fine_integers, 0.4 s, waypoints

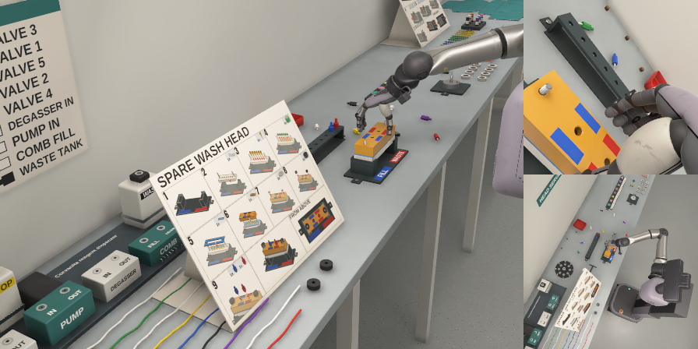R 476 -257 100, 0 -1 -100, 100 3 0, 62, tips 12 2 105, 18 77 106, 4 77 106, -11 77 102. Base. Camera -52 1092 711, 49 -75 -45, -85 -53 -5
47612,-25707,9955,21845,22451,-179,6185,1233,211,10475,1782,7654,10558,386,7658,10552,-1076,7710,10244,0,0,0

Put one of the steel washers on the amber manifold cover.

47612,-25705,9943,21851,22450,-176,5845,1230,-915,10326,1328,8804,10413,503,3817,7246,-927,3771,7525,-3,-1,0
